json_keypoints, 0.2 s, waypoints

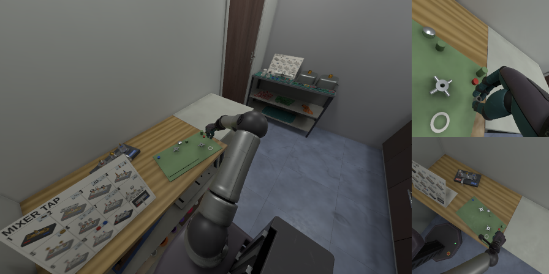R 447 -508 59, 4 -1 -100, 97 -25 4, 6, tips 15 35 124, 23 55 126, 6 56 126, -10 41 58, -21 41 53. Base. Camera -6 87 756, 46 -56 -68, -77 -64 0
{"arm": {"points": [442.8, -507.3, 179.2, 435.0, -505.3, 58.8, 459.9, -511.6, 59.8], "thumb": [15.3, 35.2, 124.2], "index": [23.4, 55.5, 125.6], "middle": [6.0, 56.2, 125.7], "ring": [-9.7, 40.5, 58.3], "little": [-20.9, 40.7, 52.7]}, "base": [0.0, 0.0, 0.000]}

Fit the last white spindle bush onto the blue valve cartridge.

{"arm": {"points": [443.0, -507.6, 184.6, 437.9, -506.1, 64.3, 457.3, -511.0, 65.1], "thumb": [15.4, 43.3, 121.9], "index": [22.7, 51.6, 123.9], "middle": [5.9, 51.4, 123.7], "ring": [-9.8, 41.1, 57.1], "little": [-20.6, 40.6, 52.1]}, "base": [0.0, 0.1, 0.000]}
